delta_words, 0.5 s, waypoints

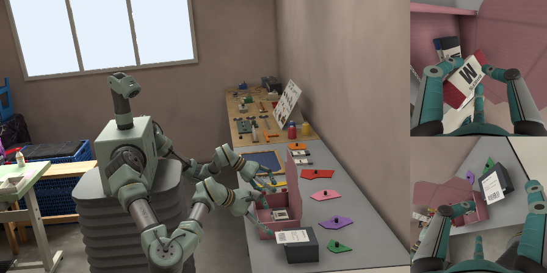R 124 723 1259, 74 57 35, -52 82 -25, 117, tips 0 -15 146, 80 46 142, -80 47 142. L 197 777 1551, 76 63 -12, 58 -60 55, 47, tips 0 15 146, 35 -19 149, -35 -19 148. Base. Camera 934, -3 32 95, 99 11 0

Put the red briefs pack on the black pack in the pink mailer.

R right 0 close 1t500500500i500500500m501499500 L right 10 down 10 near 32 tipaway 31 cw 16 tipright 7 close 15t500500500i495501499m506501499 B500500500
